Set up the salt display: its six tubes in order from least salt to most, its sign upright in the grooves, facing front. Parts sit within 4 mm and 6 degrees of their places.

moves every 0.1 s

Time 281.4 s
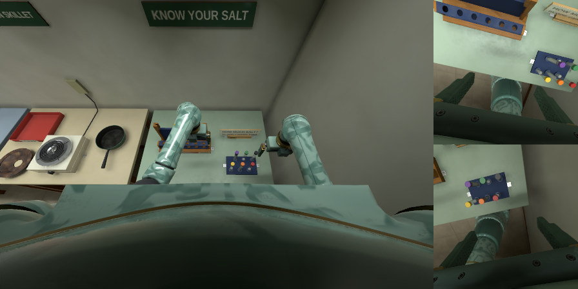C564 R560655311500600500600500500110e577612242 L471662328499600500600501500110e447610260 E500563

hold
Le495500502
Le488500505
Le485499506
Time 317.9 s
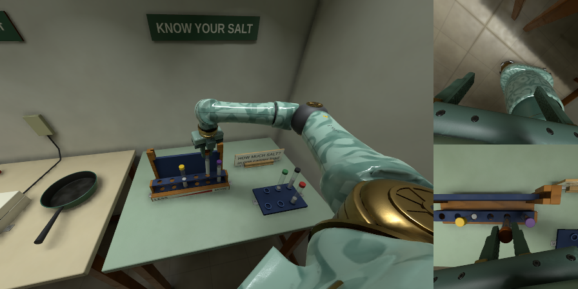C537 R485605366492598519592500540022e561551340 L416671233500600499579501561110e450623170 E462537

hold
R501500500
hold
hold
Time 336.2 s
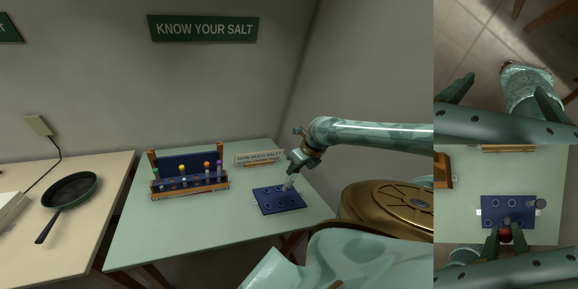C537 R567610348492598519592500540022e619538287 L416671233499600499579501561110e449623170 E462537

R449491519e482510548
R449491519e478512548
R448492516e475516546
R448492514
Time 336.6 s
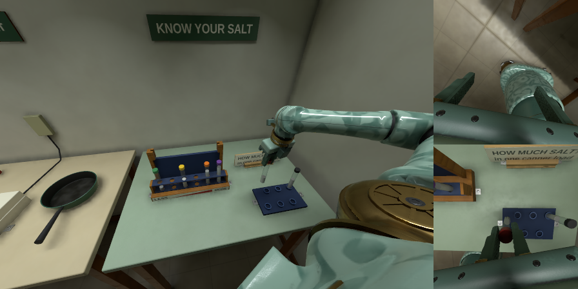C537 R544606356492598518592500540022e609543308 L416671233499600499579501561110e450623170 E462537

R447493511
R446495506
R446495502
R445496499
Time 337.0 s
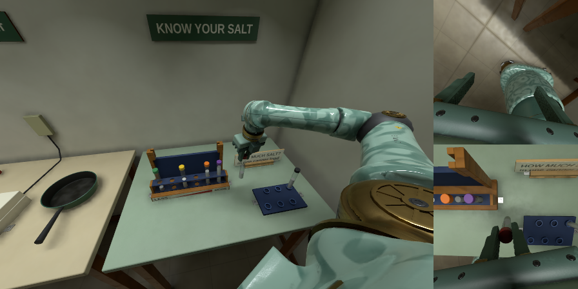C537 R520604359492598518592500540022e593550325 L416671233499600499579501561110e450623170 E462537

R445498495
R445499492
R446499490
R446499489
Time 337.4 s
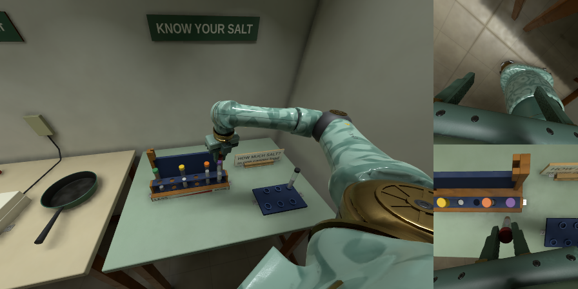C537 R496603356492598518592500540022e572555337 L416671233499600499579501561110e450623170 E462537

R446500489
R446500490501500501500
R446500491
R446500492
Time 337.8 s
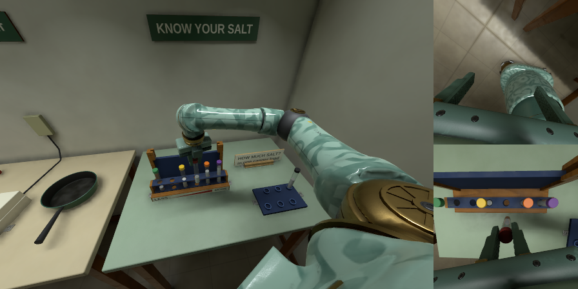C537 R472604351492598519592500540022e548556341 L416671233499600499579501561110e450623170 E462537

R447501499
R449502508
R458503516
R469503519
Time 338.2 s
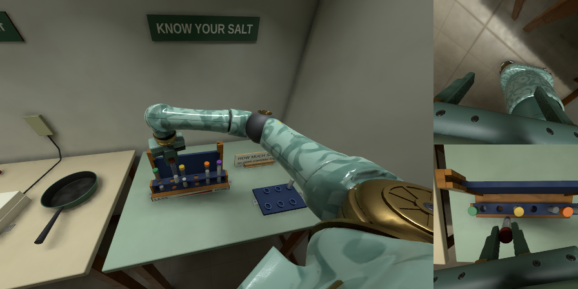C537 R451604354492598518592500540022e527557339 L416671233500600499579501561110e450623170 E462537

R481503516
R490502510
R497500505
R500500502
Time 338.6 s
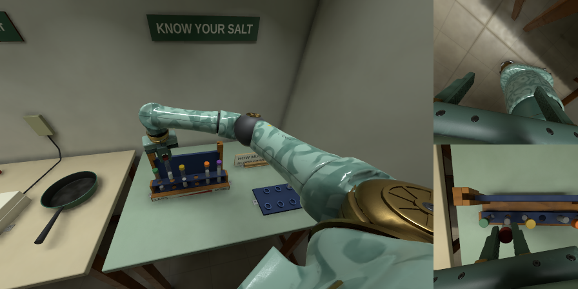C537 R444605358491598519592500540022e520557337 L416671233500600499579501561110e450623170 E462537

hold
hold
hold
hold
R500503500
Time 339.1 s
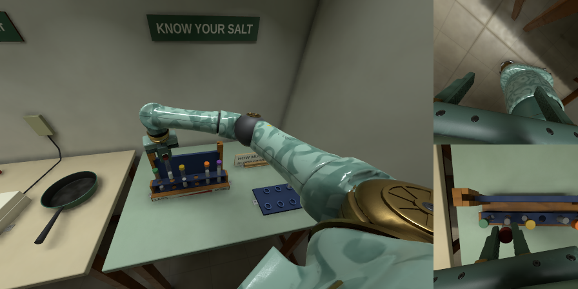C537 R444606359491598519592501540022e521557337 L416671233500600499579501561110e450623170 E462537

R500508500
R500510500500500499500
R500511500
R500515500
